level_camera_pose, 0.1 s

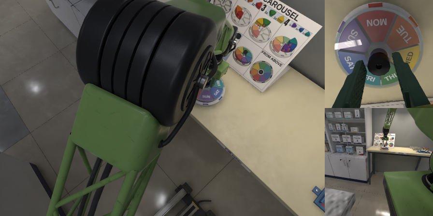R 152 731 477, 0 100 0, -71 0 70, 42. Base. Camera 1596, -3 90 44, 100 3 0
R538683369500600500429500570042 B500500500

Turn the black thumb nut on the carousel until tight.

R538683369500600500429500570002
